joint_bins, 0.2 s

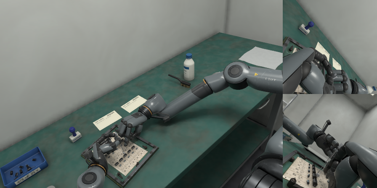R joints 91 12 -110 56 46 44 56, 568 285 943, -9 71 -70, -2 70 71, 0, tips 24 44 81, 23 47 124, 6 44 75, -13 40 67. L joints -3 68 -2 92 -36 44 -159, 565 316 1010, 14 -99 -2, -94 -14 31, 0, tips 17 -34 108, 24 -53 110, 6 -45 64, -14 -42 57. Torso joints 575. Camera 16 528 1607, 68 -44 -59, -62 -77 -14

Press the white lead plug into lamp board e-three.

128 128 128 129 128 127 128 0 128 128 128 128 128 128 128 128 128 128 128 128 128 128 128 128 128 128 128 0 128 128 128 128 128 128 128 128 128 128 128 128 128
